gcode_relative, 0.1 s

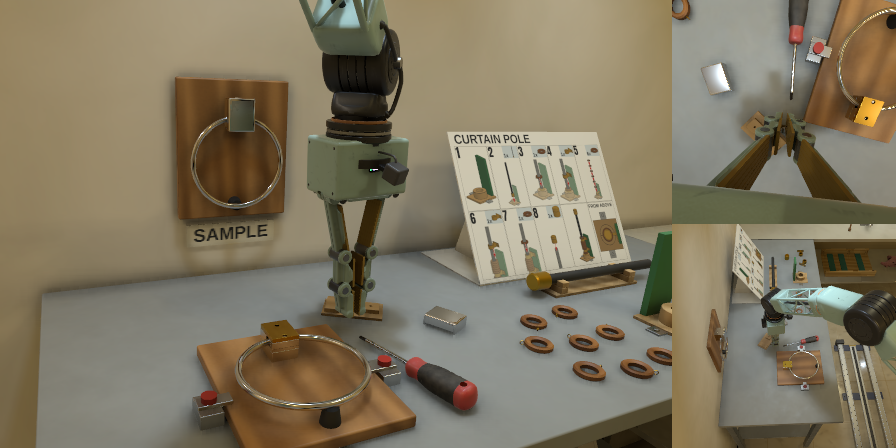R 708 -752 47, -2 -2 -100, -13 99 -2, 8. Camera 43 -387 383, 86 -43 -28, -43 -90 6

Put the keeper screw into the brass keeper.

G91 G1 X-2.4 Y5.7 Z12.5 A-2.8 B4.7 C2.8 S0.0
